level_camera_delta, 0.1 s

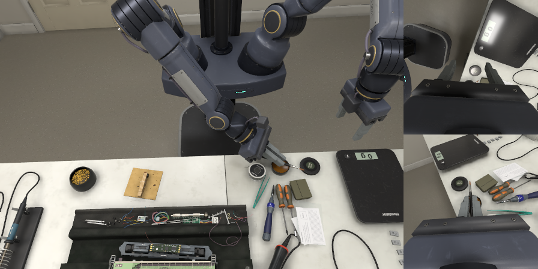R 187 705 409, 75 58 -33, -40 0 -92, 7. L 363 613 459, 0 100 0, 26 0 -97, 70. Camera 747, -4 81 58, 100 5 0

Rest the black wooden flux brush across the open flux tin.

R503508498500500500498 L500500500500500500500
